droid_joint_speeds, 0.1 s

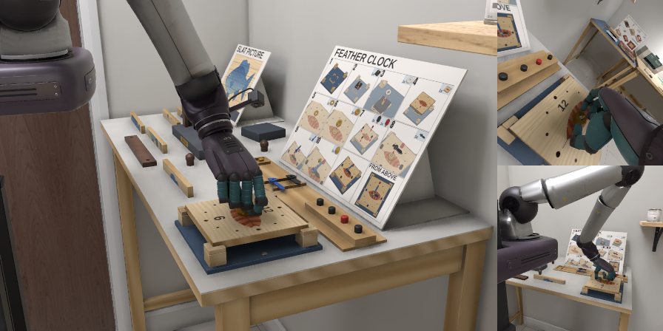R joints 63 71 44 124 50 -69 -35, 391 -199 44, 0 0 -100, 35 -94 0, 16, tips 17 25 106, 18 69 108, 6 44 74, -10 40 66, -22 39 60. Torso joints 843. Base. Camera 240 -1010 410, 19 93 -32, 98 -20 -2

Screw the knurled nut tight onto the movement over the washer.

[0.44, -0.28, -0.36, 0.00, -1.53, 1.47, -0.90, 0.83, 0.000, 0.000, 0.000, 0.000, 0.000, 0.000, 0.000, 0.000, 0.000, 0.000, 0.000, 0.000, 0.000, 0.000, 0.000, -0.002, 0.000, 0.000, 0.00]
